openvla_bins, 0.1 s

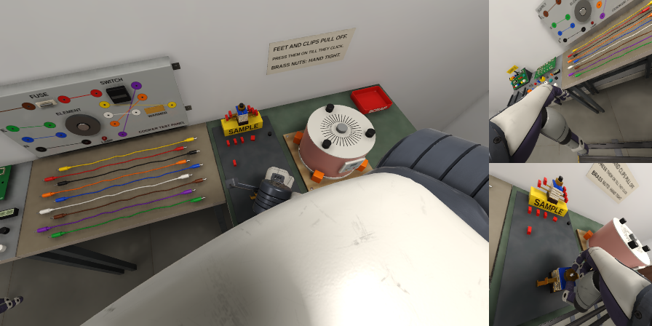R 78 84 729, 0 49 87, 32 -82 47, 8, tips 16 32 106, 18 64 107, 6 45 62, -10 43 56, -22 42 51. L -465 342 486, 0 50 87, 56 72 -41, 96, tips 15 12 123, 21 -106 124, 4 -106 125, -13 -107 122, -28 -104 102. Base. Head -34 60. Camera 1524, 0 -50 -87

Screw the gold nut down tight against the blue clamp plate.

128 128 128 128 140 151 0 128 128 128 128 128 128 128 128 128 128 128 128 128 128 128 128 128 128 128 128 128 255 128 128 128 128 128 128 128 128 128 128 128 128 128 128 128 128 128 128 128 128
